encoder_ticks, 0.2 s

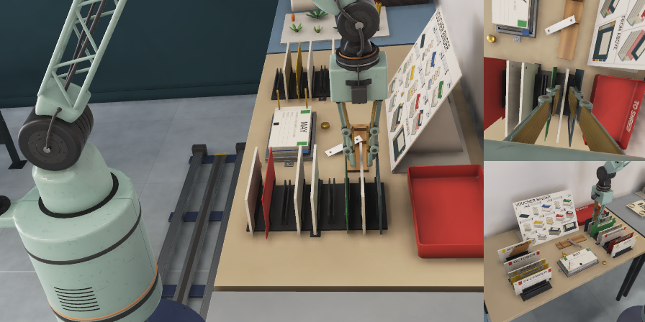R joints 84 30 113 0 37 -85, 98 -681 118, 0 0 -100, 0 -100 0, 24. Torso joints 12. Camera -1107 -678 942, 81 19 -56, 13 -98 -13
3008,2387,3330,2051,2474,1083,24,12

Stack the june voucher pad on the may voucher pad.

3008,2387,3330,2052,2474,1082,0,12
